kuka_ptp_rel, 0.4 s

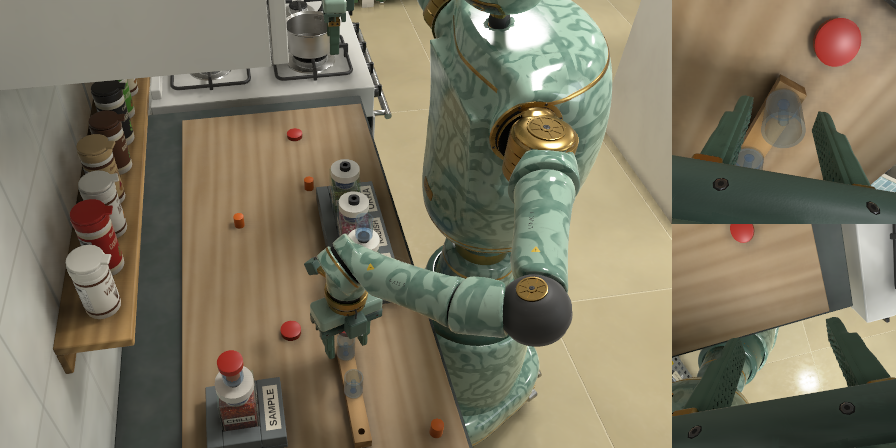R joints 121 84 -91 136 -119 130 12, 301 -339 243, 1 0 -100, -8 -100 0, 70. L joints 96 73 -106 118 109 -91 0, 391 354 59, -1 1 -100, -96 -28 0, 52. Torso joints 349. Base. Camera 517 1010 1037, -11 -69 -71, -99 16 0

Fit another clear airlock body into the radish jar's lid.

L: PTP_REL {A1 -0.16, A2 -0.05, A3 -0.01, A4 -0.32, A5 -0.10, A6 0.19, A7 -0.34}
L: GRIP(28.2)
